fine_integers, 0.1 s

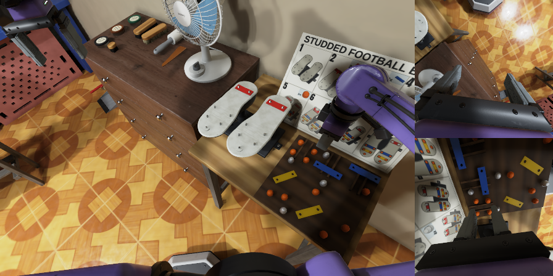R 411 -538 138, 1 1 -100, -69 72 0, 33. L 588 100 417, 0 0 -100, 0 100 0, 94. Base. Camera 111 -238 681, 56 5 -83, -10 -99 -13
41111,-53813,13790,-11650,29064,52,3276,58805,10004,41658,3,-31409,11,9400,0,0,0

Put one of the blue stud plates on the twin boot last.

38058,-55930,9564,-11648,29147,17,3276,58822,10017,41657,11,-31420,12,9400,-9,0,-5
